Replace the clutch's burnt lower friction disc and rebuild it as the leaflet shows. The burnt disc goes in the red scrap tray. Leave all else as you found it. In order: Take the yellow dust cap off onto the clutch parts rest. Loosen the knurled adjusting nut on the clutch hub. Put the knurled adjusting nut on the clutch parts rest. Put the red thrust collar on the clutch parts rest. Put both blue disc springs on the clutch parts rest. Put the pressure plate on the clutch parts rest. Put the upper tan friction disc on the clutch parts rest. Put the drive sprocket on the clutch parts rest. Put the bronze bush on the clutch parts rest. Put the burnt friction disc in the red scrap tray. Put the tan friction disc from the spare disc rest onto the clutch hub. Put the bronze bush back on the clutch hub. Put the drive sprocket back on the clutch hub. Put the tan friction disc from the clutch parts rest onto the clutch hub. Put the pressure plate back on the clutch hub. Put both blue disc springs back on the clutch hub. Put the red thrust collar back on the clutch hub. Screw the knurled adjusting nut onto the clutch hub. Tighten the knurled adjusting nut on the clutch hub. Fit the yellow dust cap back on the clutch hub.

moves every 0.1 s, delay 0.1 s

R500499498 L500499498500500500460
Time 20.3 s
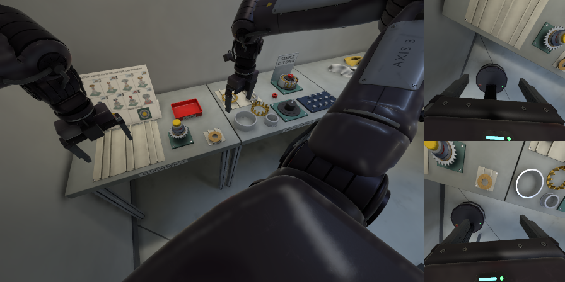C552 R524600370500600500575500566110e573509316 L421594312500600500575500566110e404518240

L500500494500501500460
L500501488500503500460e498493493
L501504477501505500500e495485483
L502506465500508500500e491481474
L502509456500512500469e487485470
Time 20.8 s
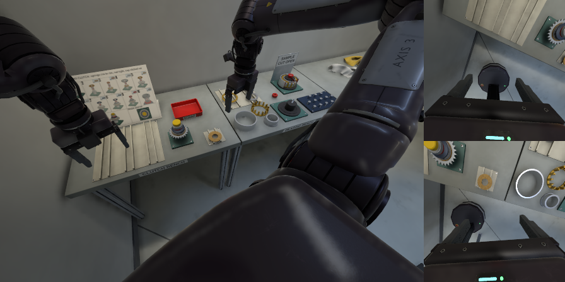C552 R524600369500600499575500566110e573509316 L422596303499600500581500559080e400512232

L502512453500516499500e483494469
L503515453500518499500e482501471
L502517455500518500500
L502521457500518500500
L503526460499518500500
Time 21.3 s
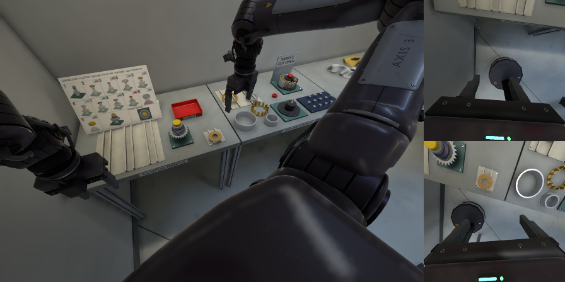C552 R524600370500600500575500566110e573509316 L423606279500600501596500530064e391512215

L502528467499516500500
L501528477500513500500
L501523487500509500500
L500516494500506500500
L500508498500503500500
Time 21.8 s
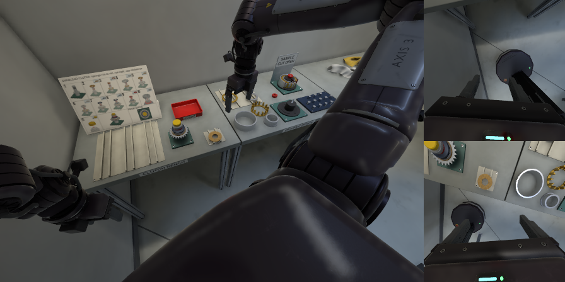C552 R524600370500600500575500566110e573509316 L424620268500600500600500507064e386518212

hold
hold
hold
hold
L499499498
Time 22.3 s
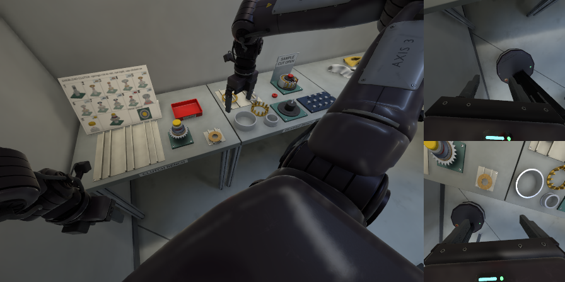C552 R524600370500600500575500566110e573509316 L424620269500600500600500507064e386518213

L499499497
hold
hold
hold
B502499499
B507495495
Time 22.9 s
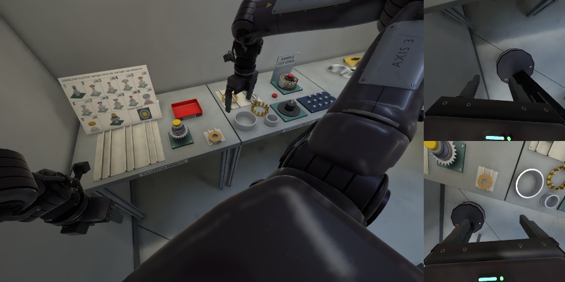C552 R524600370500600500575500566110e573509317 L423620268500600500600500507064e386518212

B514490489
B521485484
B528481480
B534476475
B538473471
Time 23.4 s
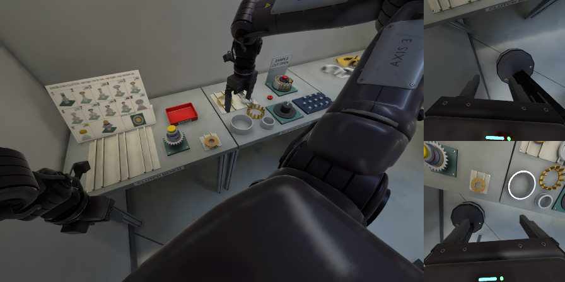C552 R524600371500600500576500566110e573509320 L423620269500600500600500507064e386519217

B541470469
B544468467
B546466465
B547466464
B548466464
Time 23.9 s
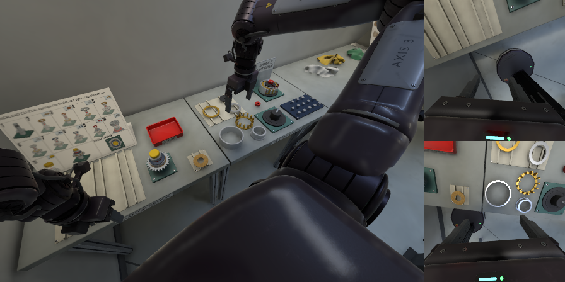C552 R524600370500600500575500566110e574509319 L424620268500600500600500507064e386518217

B547466465
B544468467
B540471470
B536474472
B532477476
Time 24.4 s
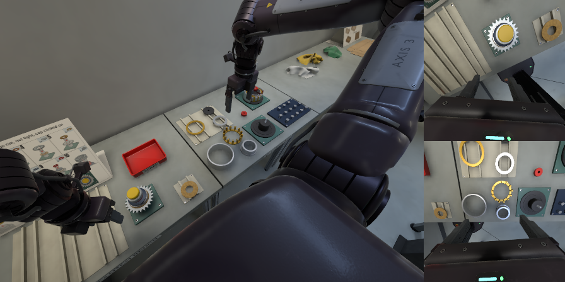C552 R524600369500600499575501566110e574509315 L424620267500600500600500507064e386518211

B527481480
B520486485
B513491490
B506496496
hold
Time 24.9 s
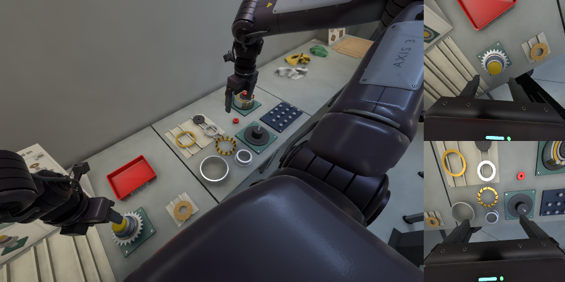C552 R524600369500600499575501566110e574509314 L424620267500600500600500507064e386518210

hold
hold
hold
hold
hold
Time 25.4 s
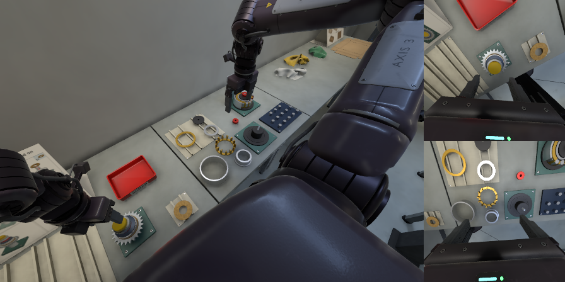C552 R524600370500600500576500566110e573509317 L423620268500600500600500507064e386518212

hold
hold
hold
L500505498
L500513500
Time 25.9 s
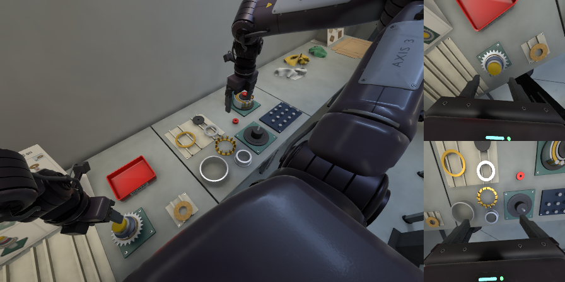C552 R524600370500600500575500566110e573509317 L423620268500600500600500507064e386519213

L499520500
L499524500
L500519498
L500511498
L500505498
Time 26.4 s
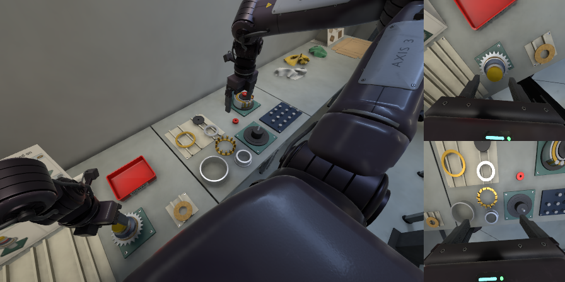C552 R524600370500600500575500566110e573509316 L423630268500600500600500507064e385525216

hold
hold
hold
L500506499
L501513500
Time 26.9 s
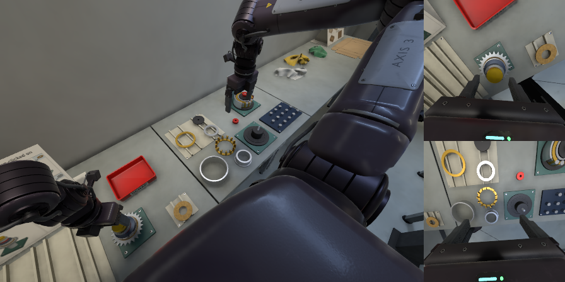C552 R524600370500600500575500566110e573509316 L423632268500600500600500507064e384526217

L501515499e501507509
L500512499501500500460e501504506
L500508499501500500460
L500504498500500500460
hold
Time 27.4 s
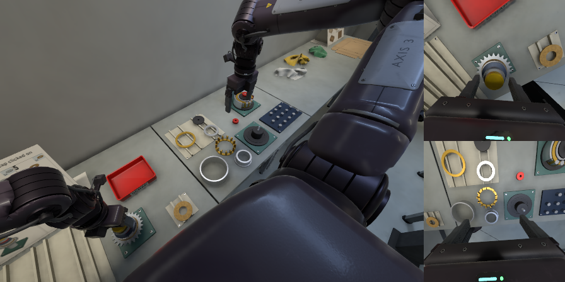C552 R524600370500600500575500566110e573509316 L424638269500600500600500507064e385528220

hold
L500499499500500500460
L500499499500500500460
hold
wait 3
L500490499
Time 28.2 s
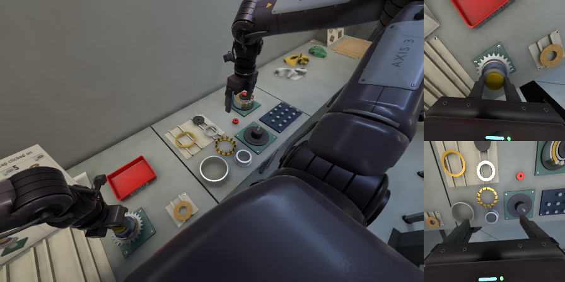C552 R524600370500600500575500566110e573509316 L423638269500600500600500507040e385528220

L499482497
L497480486
L493484473
L488494461
L485506453e486516453
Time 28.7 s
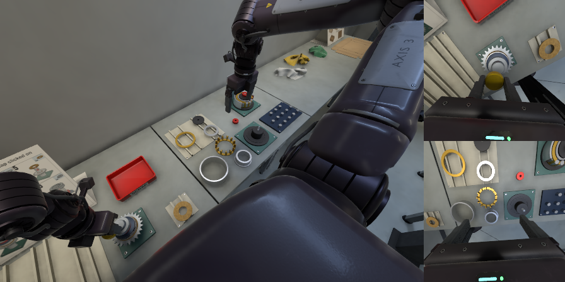C552 R524600370500600499575500566110e573509316 L420631258500600500600500507040e381525206

L485514451e485532447
L486519452e491533448
L487524456e497532449
L489528459e502534449
L490532464e506535455
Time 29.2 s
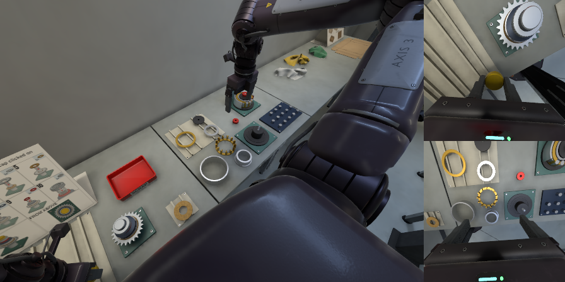C552 R524600370500600500575500566110e573509317 L413642234500600500600500507040e378543176

L491536469e509530464
L493536478e508523478
L496533488
L499525495
L500517499501500500517
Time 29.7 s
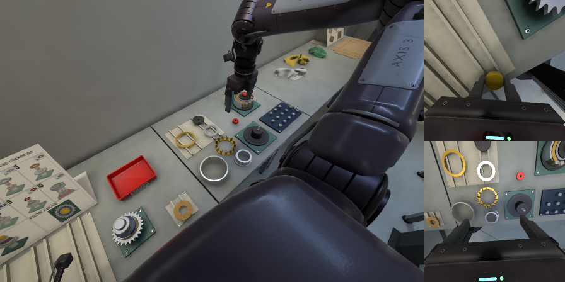C552 R524600370500600500575500566110e573509317 L410661224500600500600500507040e381554167

L501508500
L501503499
hold
hold
hold
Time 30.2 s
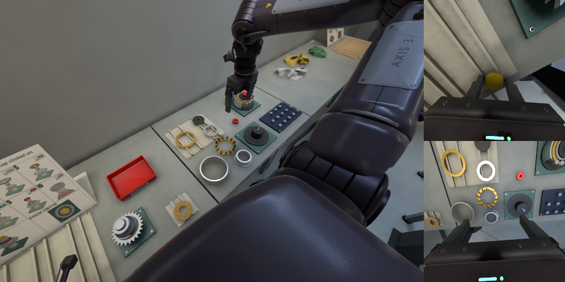C552 R524600370500600500575500566110e573509317 L409663224500600500600500507057e381555167

hold
hold
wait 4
L501500500
hold
hold
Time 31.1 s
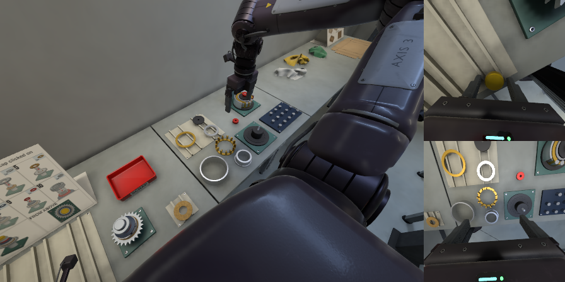C552 R524600370500600500575500566110e573509317 L410663225500600500600500507057e381555167

hold
L500493498
L501486499500502500511
L502478502500508500500
L502472505500517500500
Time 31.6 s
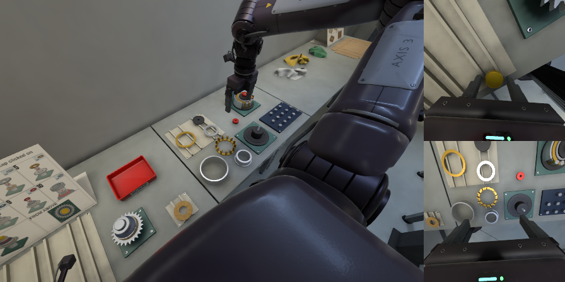C552 R524600370500600500575500566110e573509317 L410659225500600500600500504057e381554165

L503471510500533500500
L505472515500547501500e493488519
L506475519500554501500e491485527
L507478520499556500500
L508481520499557500500
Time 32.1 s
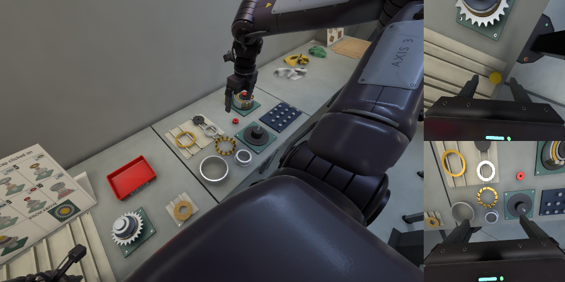C552 R524600370500600500575500566110e573509317 L413643234500600500566500425068e378547174

L507483522500557500500
L507485522500557500500e496489530
L507486522500557500500e497486529
L507488522501557500500e500487528
L508489522501557500500e502488529
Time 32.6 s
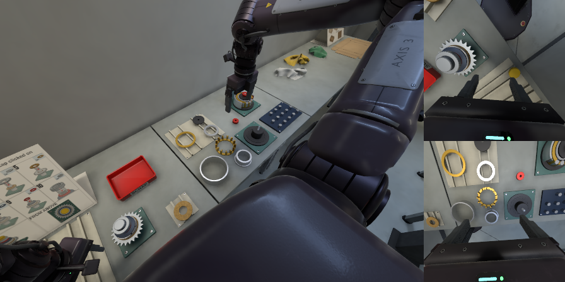C552 R524600370500600500575500566110e573509317 L417635247500600500462500408068e377541190

L508491523500557500500e502489530
L507492524500557500500e503489529
L508493524500557500500e504490528
L508495524500557500500e506490529
L508498523500555500500e507491528
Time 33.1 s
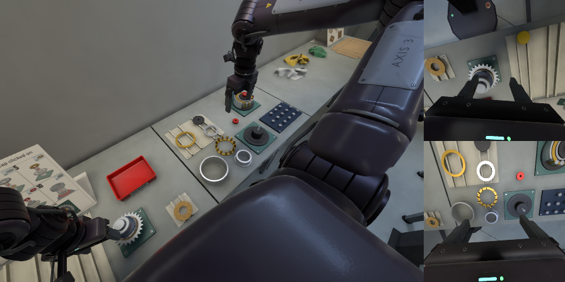C552 R524600370500600500575500566110e573509317 L421631260500600500400500492068e379535207

L507501521500551500500e507495525
L505507516501539500500e506499520
L504512510501524499500
L502517504500511499500
L500520500500503500500
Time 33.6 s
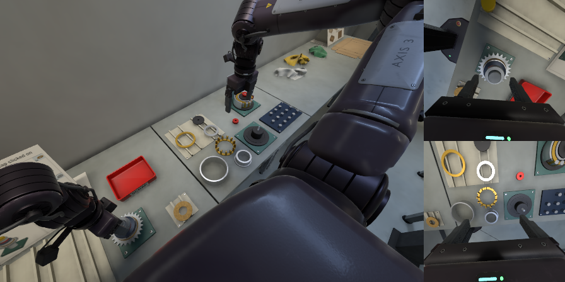C552 R524601370500600500575500566110e573509316 L424636269500600500414500552068e382535217

L500516499
L500511499501499500460
L500506499501500500460
L500503498500500500460
L500501498500500500460
